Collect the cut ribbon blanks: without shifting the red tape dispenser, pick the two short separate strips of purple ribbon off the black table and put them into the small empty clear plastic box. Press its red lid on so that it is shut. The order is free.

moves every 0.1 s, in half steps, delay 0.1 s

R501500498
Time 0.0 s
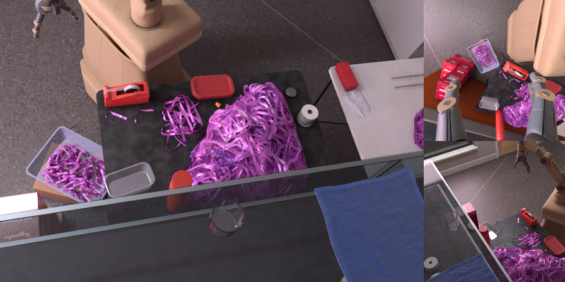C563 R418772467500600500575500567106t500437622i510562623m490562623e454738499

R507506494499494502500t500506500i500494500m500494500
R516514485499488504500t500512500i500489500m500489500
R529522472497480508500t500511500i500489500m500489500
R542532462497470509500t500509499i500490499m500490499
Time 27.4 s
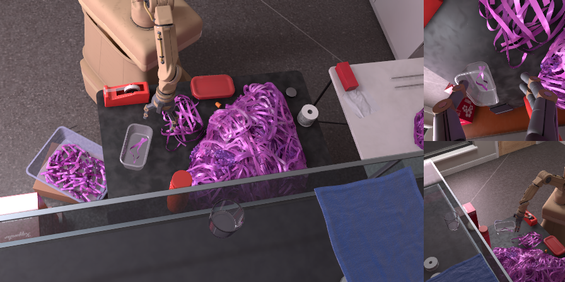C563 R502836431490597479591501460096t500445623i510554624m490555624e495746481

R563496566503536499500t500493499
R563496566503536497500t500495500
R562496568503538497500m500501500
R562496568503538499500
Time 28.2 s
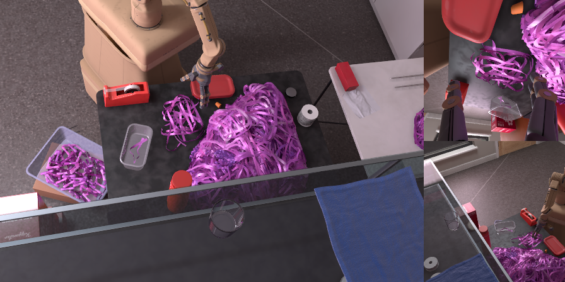C563 R530834461482598488555500416106t500436623i510562623m490563623e511743495

R563496566503538497500
R563502566503536499500
R560514563503534499500
R546542549503528497500
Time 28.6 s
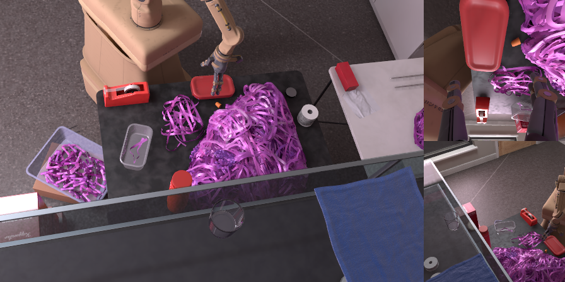C563 R544835476480598493530500404106t500436623i510562623m490563623e519746501

R531564531501520496500
R516560514
R503542503
R500520500
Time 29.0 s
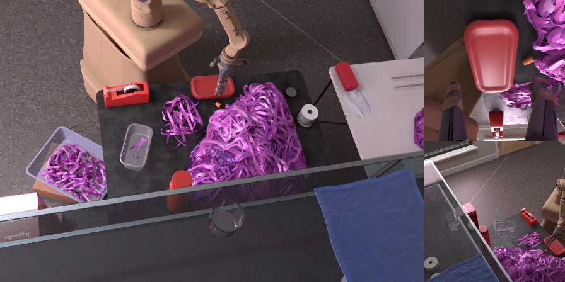C563 R548847480480598495521500402106t500436623i510562623m490563623e525754500

hold
R501500498
hold
R498502499t500503499i500497500m500497500
R498514499t500504501i500496501m500496501
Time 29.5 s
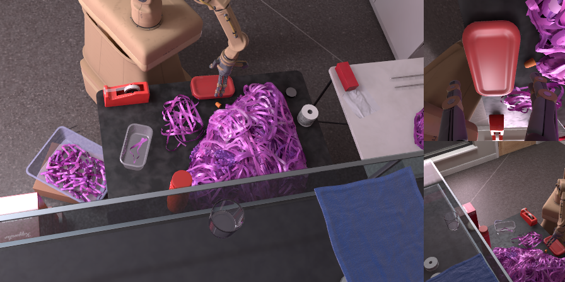C563 R548848480481598496521500402106t500437623i510562623m490562623e525754500

R500528500t500513503i500489503m500490503
R500536500t500501500i500498500m500499500
R499540502t500508502i500493502m500493502
R500534500t500495497i500504498m500503498
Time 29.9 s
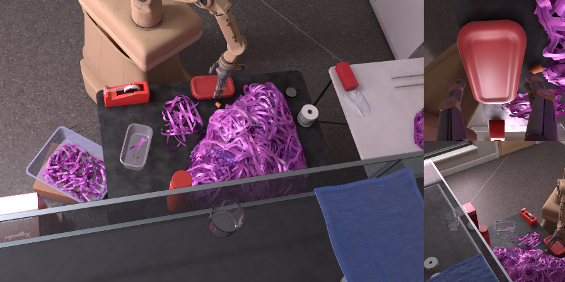C563 R548855481480598496521500402097t500444624i510555624m490556625e528759499

R498524499t500496498i500504499
R498512499
R500504500
hold
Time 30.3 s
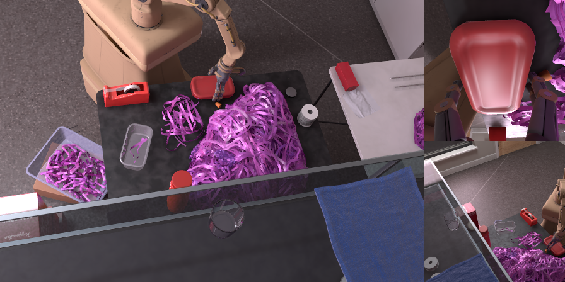C563 R548859481481598496521500402104t500440623i510559624m490559623e529762499

hold
Rt500504500i500498500m500497501
Rt500509500i500492500m500491501
Rt500512500i500489500m500488500
Rt500510499i500490499m500489499
Rt500505502i500498501m500498501
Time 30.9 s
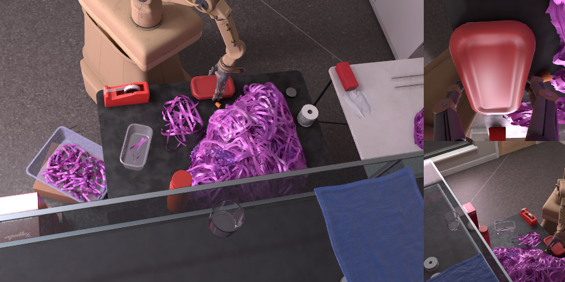C563 R548859481481598496521500402091t500446622i510552623m490552623e529762499

Rt500519503i500487503m500487503
Rt500534501i500475503m500475503
Rt500538498i500469501m500469501
R499498497t500539496i500468499m500467499
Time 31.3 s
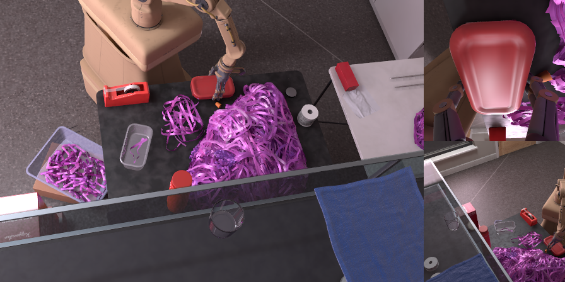C563 R548859481481598496521500402089t500448623i510552624m490552624e529762499

R499486497
R500470500t500539496i500468499
R500442500
R497418497
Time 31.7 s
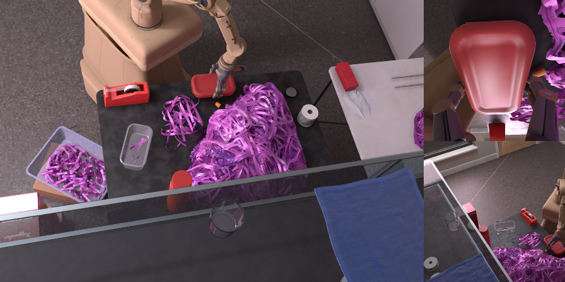C563 R548851481481598495521500402089t500448623i510552624m490551624e526756500

R489408490500496500500
R480410480500490500500
R461430460500482500500
R443454441500472500500
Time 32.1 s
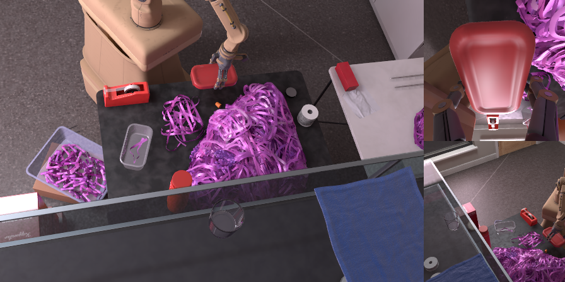C563 R543833476483598494529499404089t500448623i510552624m490551624e517744501

R434478431499466497500
R431494428499466497500
R431498426499466497500
R431500428499464497500
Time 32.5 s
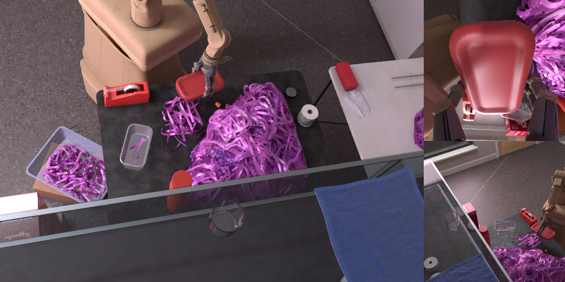C563 R529830460488599490552498415089t500448623i510552624m490551624e507740496

R429500427499464497500
R430500425499464497500
R430502425499466497500
R430502425499466497500
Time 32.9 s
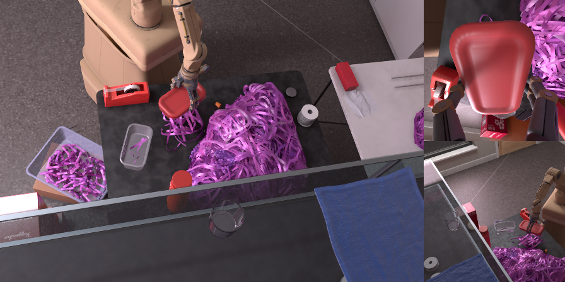C563 R514830444494599487573496432089t500448623i510552624m490551624e498740489

R430500425499464497500
R430500425499464497500
R430502425499466497500
R430502425501466498500
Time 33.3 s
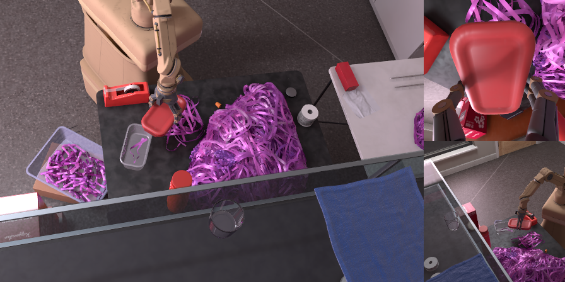C563 R498830428501599487588493454089t500448623i510552624m490551624e489746480

R430500425501464498500
R431504426501466498500
R439516435501470498500
R448530445501474498500
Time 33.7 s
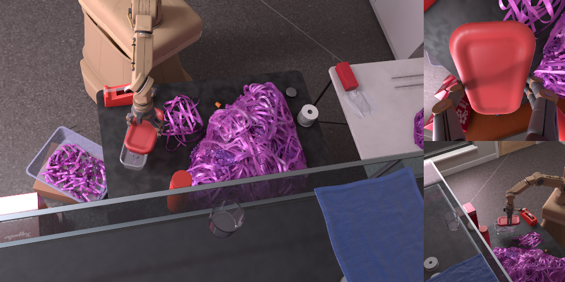C563 R484831413506599490597491477089t500448623i510552624m490551624e481760470

R467534467500484500500
R488532487
R498520495
hold
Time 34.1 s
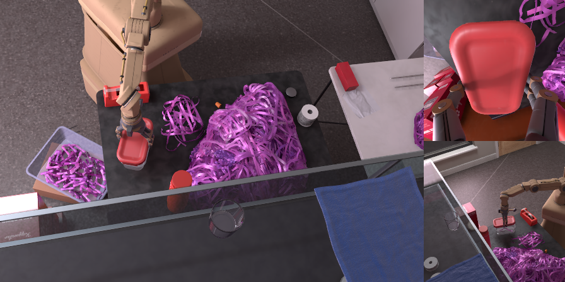C563 R480837409507599491598491484089t500448623i510552624m490551624e478772467

hold
hold
R500512500497500501500
R499524502
R499526502
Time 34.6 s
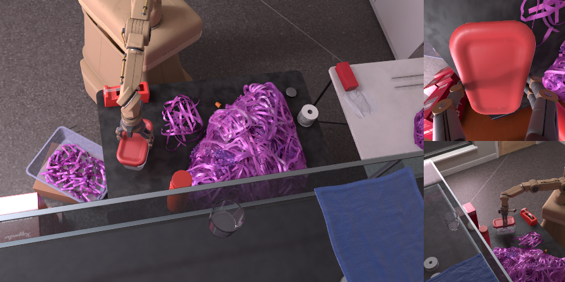C563 R480839409507599489598492485089t500448623i510552624m490551624e478772467

R499524502
R500518500
R500514500
R500508504
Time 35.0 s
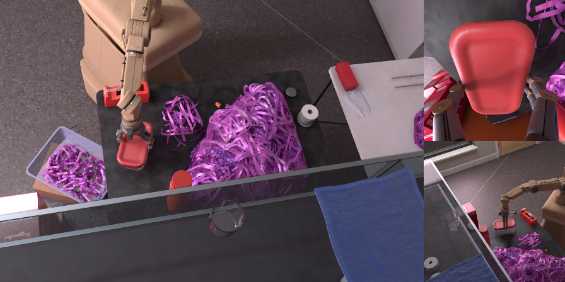C563 R480844409507599489598492484089t500448623i510552624m490551624e478774466

R502502507
R507500505
R510500502
R508504501498500506500
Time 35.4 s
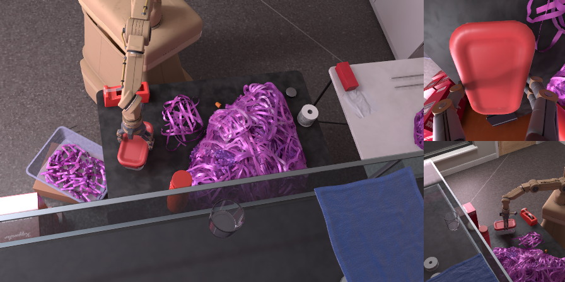C563 R480845410507599489598492484089t500448623i510551624m490551624e479771467

R506506502497498509500
R504506501496498511500
R504506501496500511500
R502508501497500508500
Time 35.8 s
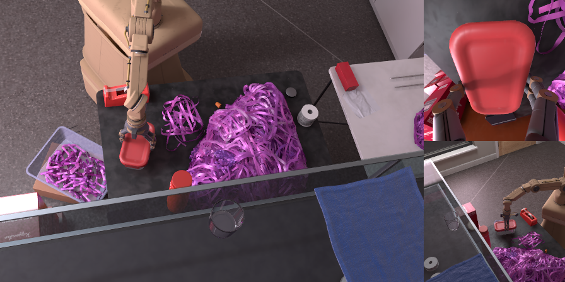C563 R481846410500599486599498485089t500448623i510552624m490551624e482769467

R500512500
R501514498
R500516500
R500520500
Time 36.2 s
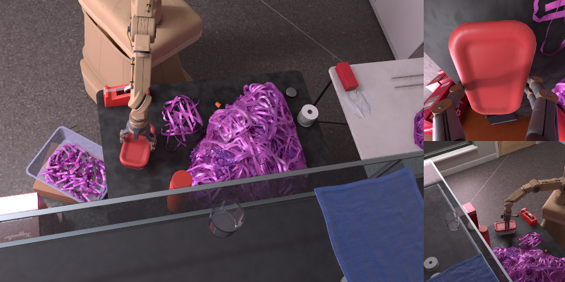C563 R482848410498599485599500485089t500448623i510551624m490551624e482770467

R500522500
R500524500
R500526500
hold
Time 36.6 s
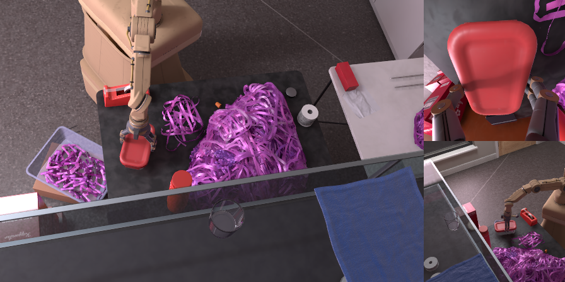C563 R482848410498599484599500485089t500448622i510551623m490551623e482770467

R500524500
R498512499
R498500499
R500490500
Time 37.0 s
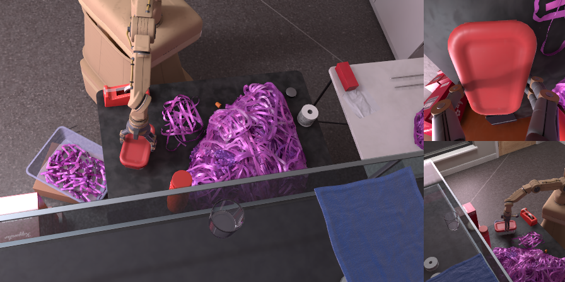C563 R482848410498599485599500485089t500448622i510551623m490551623e482770467

R500484500
R500486500
R500494500
hold
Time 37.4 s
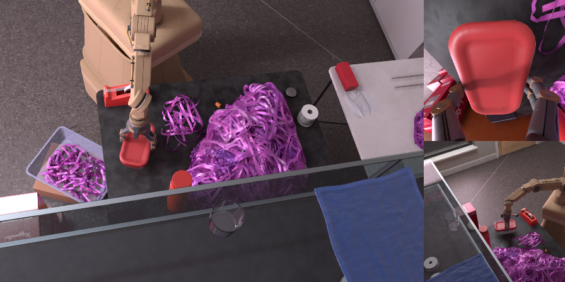C563 R482845410498599486599500485089t500448622i510551623m490551623e482768467

hold
R499500497500512500500
R498502495500526500500
R496506492500530500500
R496508492500526500500
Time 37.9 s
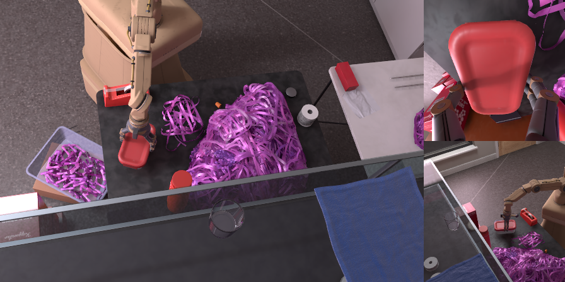C563 R481846409496599486596500473089t500448622i510551623m490551623e482771467

R500508496500516500500
R500506500
R500502500
hold
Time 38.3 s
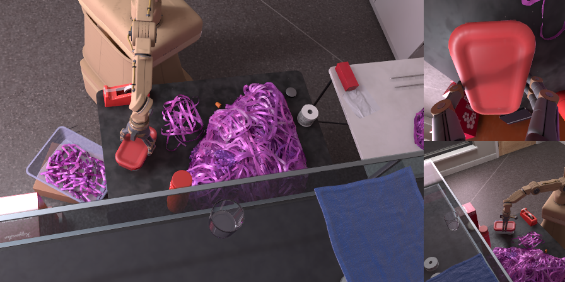C563 R481848409494599487593500463089t500448622i510551623m490551623e482773466

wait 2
Rt500530500i500477501m500476501
R500498500497500501500t500510501i500492501m500492501
R502498505492500504500t500499500i500501500m500501500
R506500513485500507500t500499500i500501500m500501500
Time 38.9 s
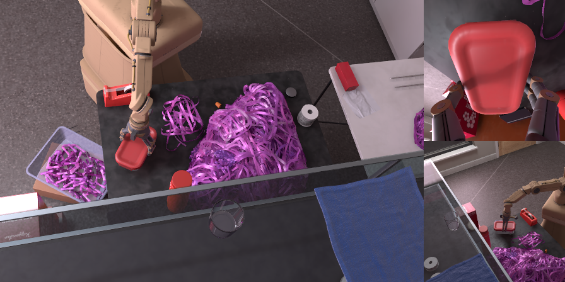C563 R481847409493598484593500463091t500446622i510552623m490552623e483770467

R508500524477500511500t500499500i500502500m500502500
R509500529470500512500t500499500i500502500m500502500
R509502527473500509500t500494500i500505500m500505500
R509502521480500508500t500491500i500508500m500508500
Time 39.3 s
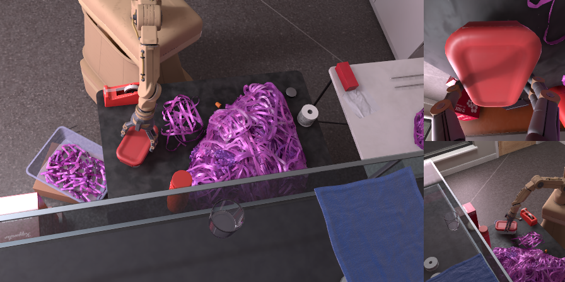C563 R482847414486592465593500463098t500443622i510556623m490556623e486757472

R508502518483500506500t500493500i500506500m500506500
R508504518483500506500t500497500
R506504517485502507500
R508502514485500505500t500501500
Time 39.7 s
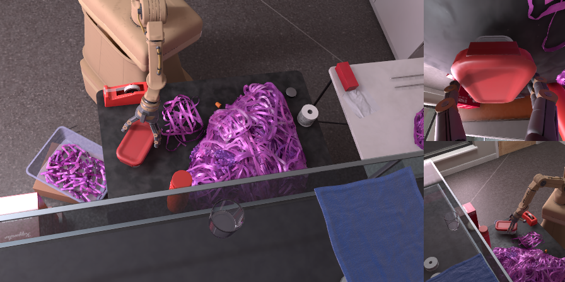C563 R484848418481586453593501463106t500436622i510562623m490562623e490755474

hold
R502500501496500499500
hold
hold
